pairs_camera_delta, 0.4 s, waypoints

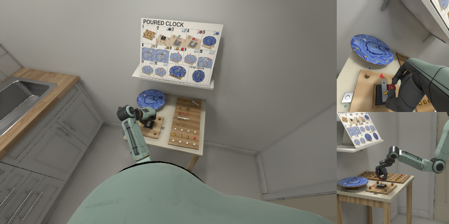R -133 55 899, 3 58 81, 68 -61 41, 7, tips 22 36 130, 24 70 131, 8 54 76, -13 51 67. Base. Head -17 53. Camera 822, 0 -61 -80

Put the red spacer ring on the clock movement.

position x=-2 y=+3 z=+1 rotation rx=-0.3 ry=-0.2 rz=+0.1 grip=-7 thumb thumb_x=+0 thumb_y=+3 thumb_z=-2 index index_x=+0 index_y=-5 index_z=-2 middle middle_x=+0 middle_y=+0 middle_z=+0 ring ring_x=+0 ring_y=+0 ring_z=+0 | base forward=+0 left=+0 turn_left=+0.0 | head pan=+0.1 tilt=+0.0
